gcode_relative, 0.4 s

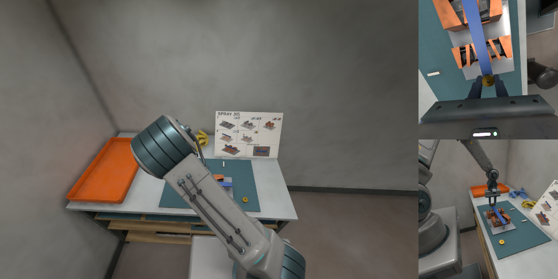R 432 266 892, 0 0 -100, -99 14 0, 26. Base. Camera 6 153 1595, 73 2 -69, 3 -100 0

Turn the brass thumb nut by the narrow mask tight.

G91 G1 X0.0 Y0.0 Z0.0 A0.1 B0.1 C-48.0 S15.4
